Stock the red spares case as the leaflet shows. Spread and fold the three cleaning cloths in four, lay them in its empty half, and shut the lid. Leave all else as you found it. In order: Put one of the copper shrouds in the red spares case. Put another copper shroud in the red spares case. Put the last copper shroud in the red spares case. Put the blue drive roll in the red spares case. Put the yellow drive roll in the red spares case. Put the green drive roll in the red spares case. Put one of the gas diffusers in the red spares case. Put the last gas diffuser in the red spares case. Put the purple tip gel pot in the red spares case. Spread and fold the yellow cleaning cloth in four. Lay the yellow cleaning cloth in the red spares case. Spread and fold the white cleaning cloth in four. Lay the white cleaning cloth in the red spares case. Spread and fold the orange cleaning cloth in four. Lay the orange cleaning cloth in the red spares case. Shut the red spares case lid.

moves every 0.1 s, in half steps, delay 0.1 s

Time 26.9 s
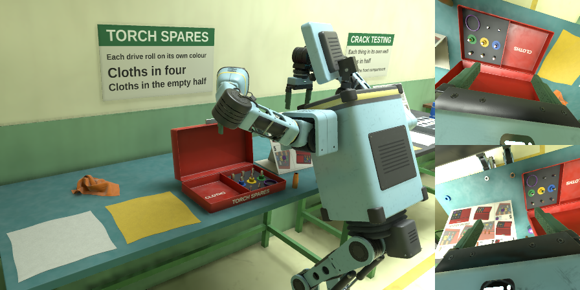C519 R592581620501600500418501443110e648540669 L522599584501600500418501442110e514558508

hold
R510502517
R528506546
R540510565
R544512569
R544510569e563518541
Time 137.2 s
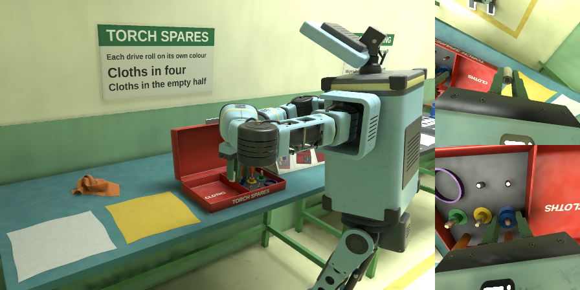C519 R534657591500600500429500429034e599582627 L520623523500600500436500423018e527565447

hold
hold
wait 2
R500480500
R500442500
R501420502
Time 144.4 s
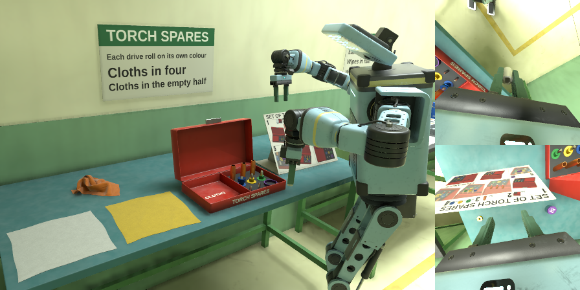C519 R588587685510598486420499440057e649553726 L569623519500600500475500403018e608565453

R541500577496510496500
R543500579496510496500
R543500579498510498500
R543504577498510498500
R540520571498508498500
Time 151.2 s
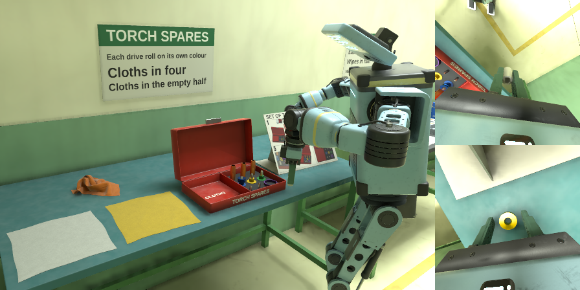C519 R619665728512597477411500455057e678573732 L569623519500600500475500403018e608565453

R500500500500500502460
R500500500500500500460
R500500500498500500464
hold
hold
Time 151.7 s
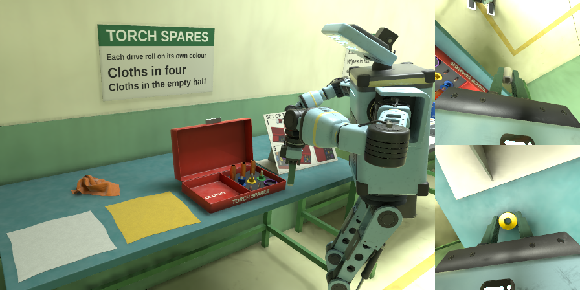C519 R619665728511597476411499455035e679573732 L569623519500600500475500403018e608565453

hold
hold
R498474502502500498500
R496450504
R495436506
R496438504
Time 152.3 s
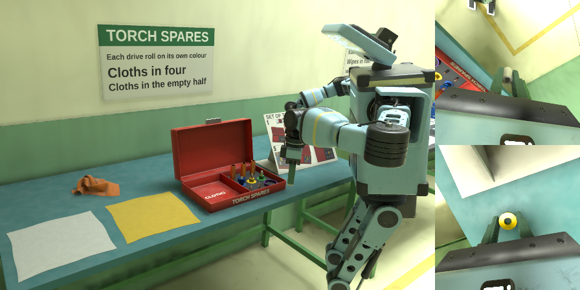C519 R618658729512597477411500455035e680572732 L569623519500600500475500403018e608565453

R494438504
R494438504
R495432506
R496424504
R496422504
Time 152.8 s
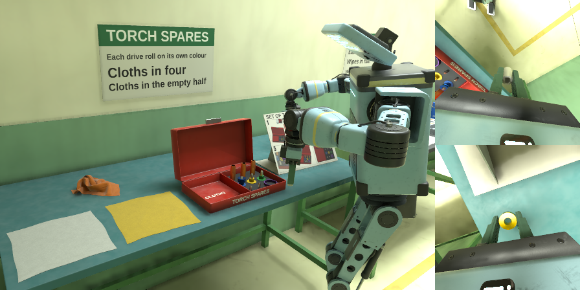C519 R617640730512597477411500455035e684568732 L569623519500600500475500403018e608565453

R496422504
R494422504
R494422504
R496422504
R496422504
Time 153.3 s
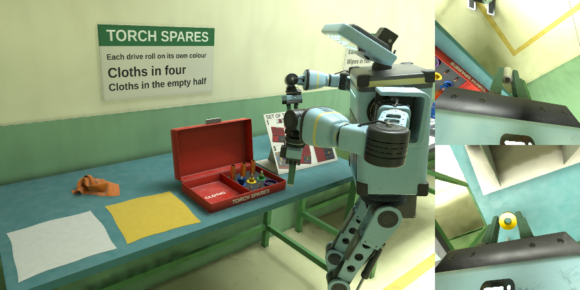C519 R616619731512597477411500455035e685565732 L569623519500600500475500403018e608565453

R496422504
R494424501
R484436481500502498500
R475448460500506498500e472484500
R470454450500506500500
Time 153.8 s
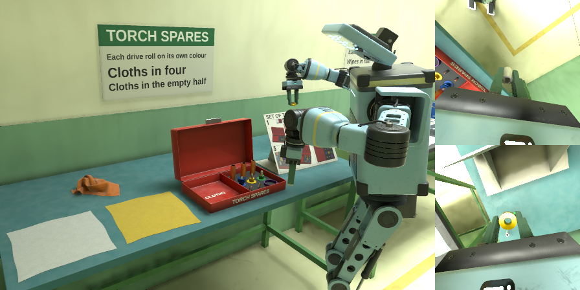C519 R613600729512597477410501456035e682562732 L570623519500600500475500403018e608565453

R470452450500506502500
R472456450500506500500
R470458448500506500500
R467474439498510500500
R464490431498514500500
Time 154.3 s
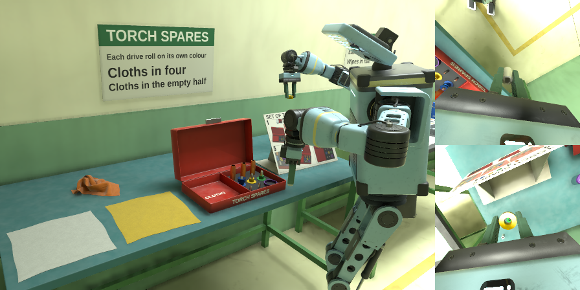C519 R604588716510597477408501462035e673559732 L569623519500600500475500403018e608565453

R464500427500514500500
R464500425500514500500
R466500425498514500500e459488491
R466500425498514500500e459486489
R464500425500514500500
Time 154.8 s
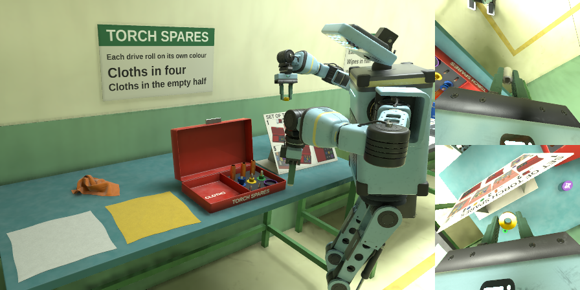C519 R596588698508597476404501473035e662557730 L569623519500600500475500403018e608565453

R464500425500514500500
R464502425498514500500
R464500425498514502500
R464498425500514502500
R464498425500516500500e448484476
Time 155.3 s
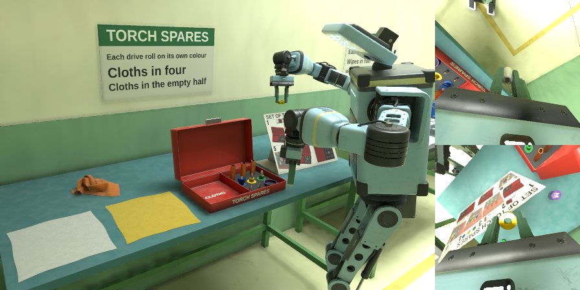C519 R585588675504597475401501487035e649555726 L569623519500600500475500403018e608565453

R464500427498516500500
R466500427498514500500
R466498425500514502500
R464500425500514500500
R464500427500514500500
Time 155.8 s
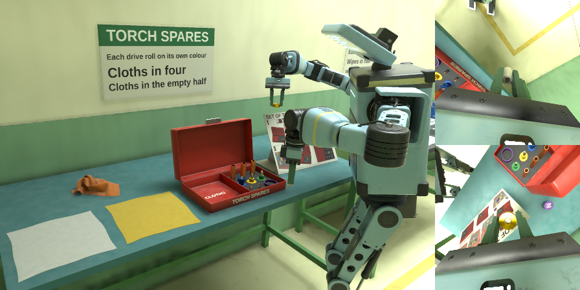C519 R575588655500597475400500501035e634552718 L569623519500600500475500403018e608565453

R464502427500514500500
R470510428500514500500e456490458
R472522430498514500500e460494459
R474526432498514502500
R474530434500514500500
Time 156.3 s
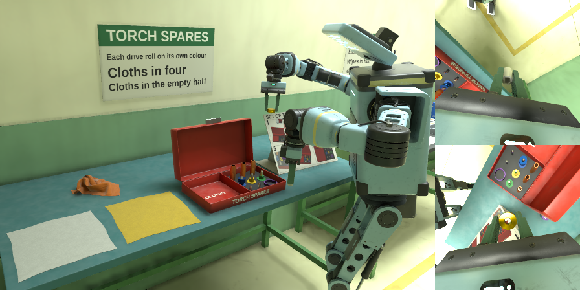C519 R566591635497597475401501515035e620549706 L569623519500600500475500403018e608565453

R474526432500514500500
R474526432500514500500
R474528432500514502500
R477526438498512502500
R487516461
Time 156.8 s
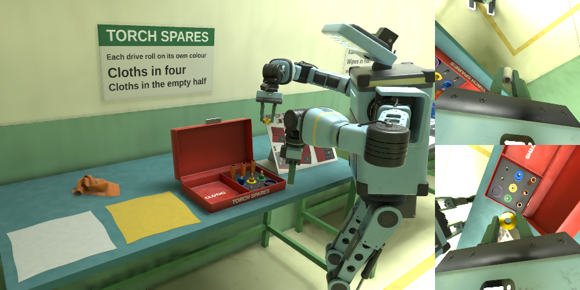C519 R560598619494597476404500526035e610551693 L569623519500600500475500403018e608565453

R495504488500502500500
hold
hold
hold
hold
R490510471500506500500
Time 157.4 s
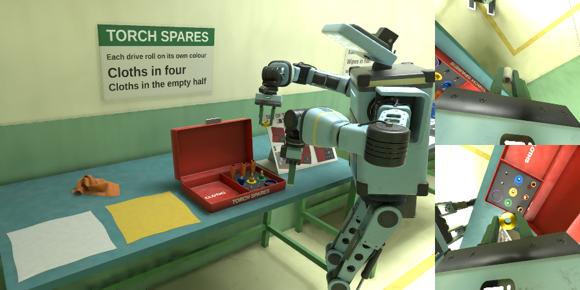C519 R558600614493597476404500529035e607552689 L569623519500600500475500403018e608565453

R477526446500512500500
R474552450500512500500
R475570470500510500500
R477578484500508500500
R477578486498508502500
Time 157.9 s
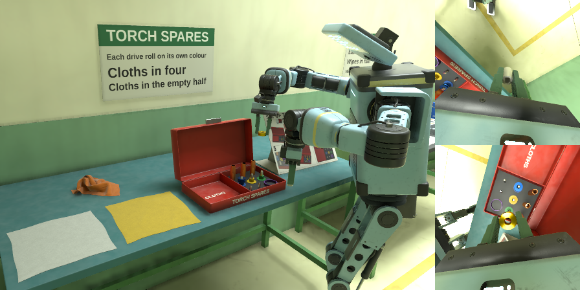C519 R553611605491597477407501537035e602557680 L569623519500600500475500403018e608565453

R477580484498508502500
R476578482500508500500
R476578482500508500500
R477574484500508502500e491534469
R485546491
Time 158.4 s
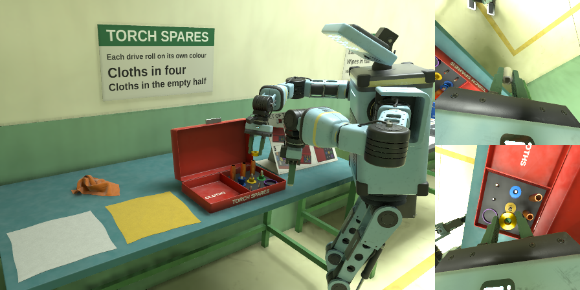C519 R547632600490597477410501544035e599568673 L569623519500600500475500403018e608565453

R496514498500502500500
hold
hold
hold
Re498474496
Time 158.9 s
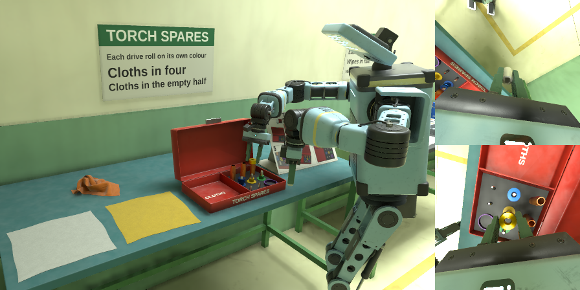C519 R545638599489597477411500546035e599571670 L570623519500600500475500403018e608565453

Re495450490
R500498498e495442484
Re496446482
Re498448480
Re500448476
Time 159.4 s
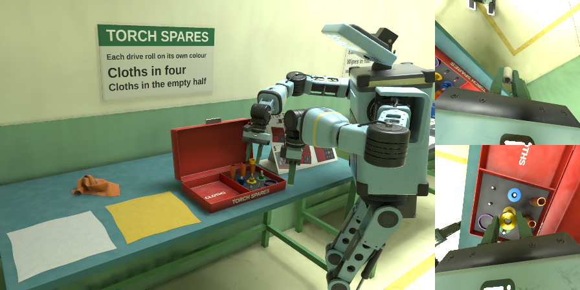C519 R545638599489597477411500546035e598560667 L569623519500600500475500403018e608565453

Re502452472
Re501454470
Re503458470
Re502472476
hold
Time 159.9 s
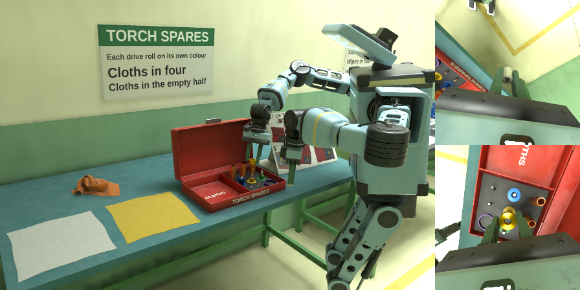C519 R545639599489597477411501546035e598548660 L569623519500600500475500403018e608565453

hold
hold
hold
R502518500
R502540502500500502500
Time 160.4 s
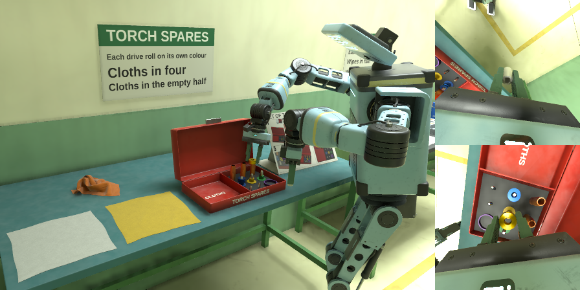C519 R545638599489597477411500546035e598546659 L569623519500600500475500403018e608565453

R502550502
R502544502e495540506
R502526502
R500510502
hold
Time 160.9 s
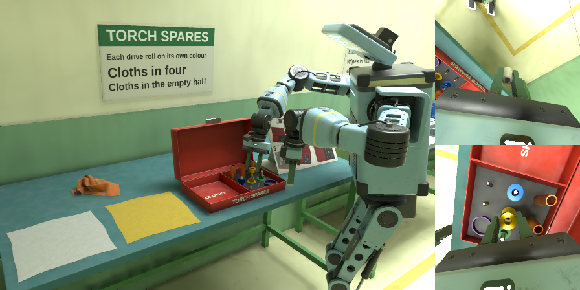C519 R545649600488597477411500546035e597554659 L569623519500600500475500403018e608565453

R500500498500498500500
hold
hold
hold
R500502500
R500504500
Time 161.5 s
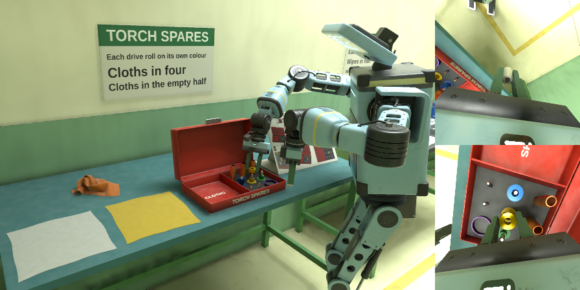C519 R545649599488597477411500545035e597554659 L569623519500600500475500403018e608565453

R500506500
R500506500
R502508500
R502506500
R500506500
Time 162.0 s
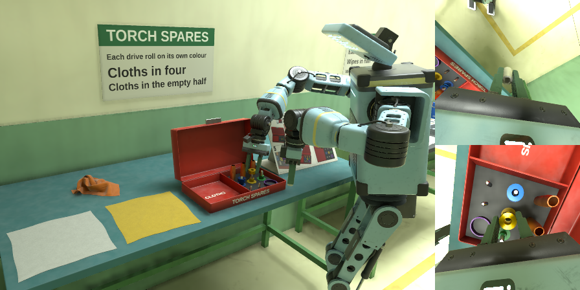C519 R545650599488597477411500545035e597555659 L569623519500600500475500403018e608565453

R500506500
R500508500
R500506500
R500506502
R500506502
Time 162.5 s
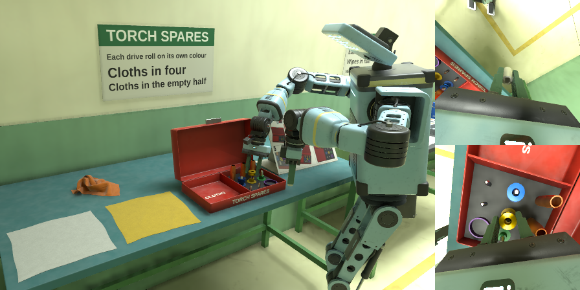C519 R546652599488597477411500545035e597556658 L569623519500600500475500403018e608565453

R500506502
R500506500
R500506500
R500506500
R500506500
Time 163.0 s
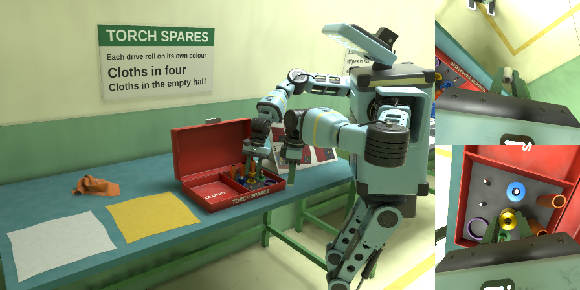C519 R546654599488597477411500545035e596558658 L569623519500600500475500403018e608565453

R500506500
R500506502500502500500
R500506502
R500506500
R500506500
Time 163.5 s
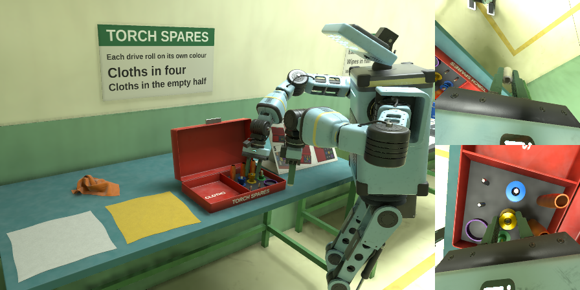C519 R545656599488597477411500546035e596559658 L569623519500600500475500403018e608565453

R500506500
R500506500
R500508502
R500512502
R500500500
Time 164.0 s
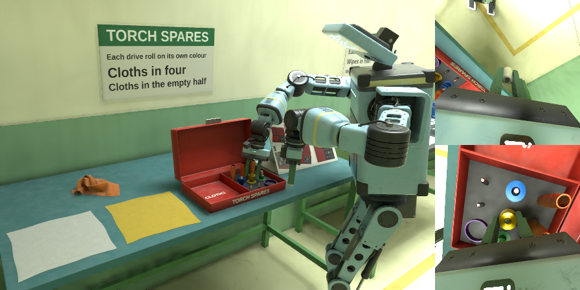C519 R545657599488597477411500546035e596560658 L570623519500600500475500403018e608565453

hold
hold
hold
hold
R500500500500500500510
R500500500500500500508
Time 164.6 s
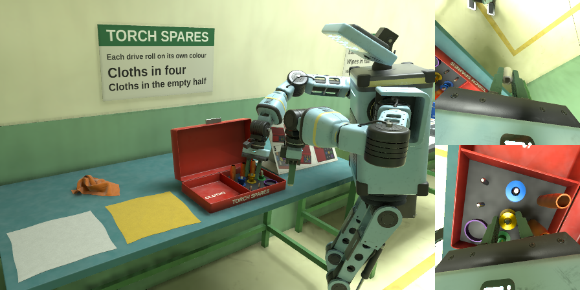C519 R545657599488597477411500546035e596560658 L569623519500600500475500403018e608565453

hold
hold
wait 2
R500490500
R500460500
R500430500
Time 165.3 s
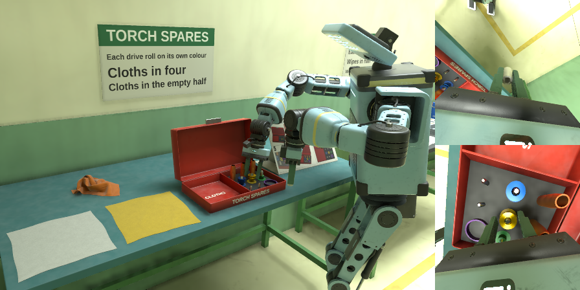C519 R546655599488597477411500546043e596559658 L569623519500600500475500403018e608565453

R500420500
R502430500
R500460500
hold
hold
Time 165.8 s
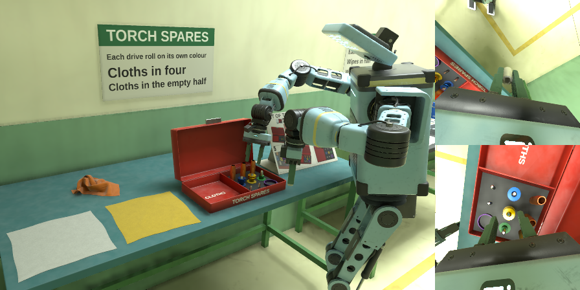C519 R545639599488597477411500546043e598548661 L570623519500600500475500403018e608565453

hold
R509468509502494500515
R520434518504488498500
R522418524506486498500
R524424524506486498500e520448522
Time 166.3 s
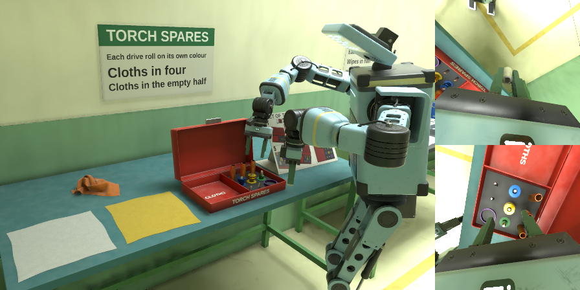C519 R548630602490597478409500541058e600543664 L569623519500600500475500403018e608565453

R522424522506486498500
R522424522506486498500
R522424524506486496500
R522426526506486496500
R521442538506486498500
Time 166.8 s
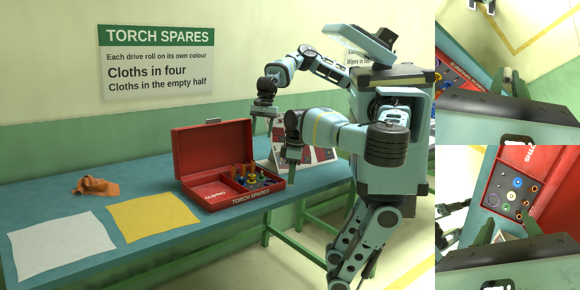C519 R553611608494598482404500530058e606531671 L569623519500600500475500403018e608565453

R523460554506486499500
R523468564504486500500e532478547
R526468566504486500500
R525468564506486498500
R525470562506486498500
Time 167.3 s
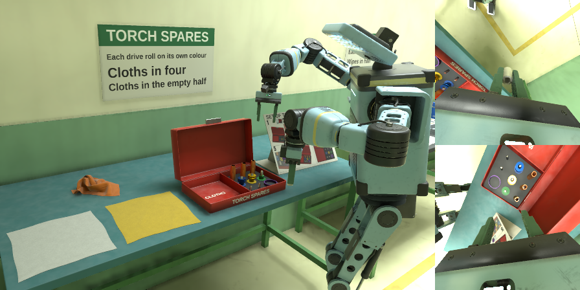C519 R560598624497599486401499515058e614524682 L569623519500600500475500403018e608565453

R523468562506486499500
R523468562506486499500
R525468564504486500500e537488539
R523470564504488500500e539490539
R526482572504488498500e540498543
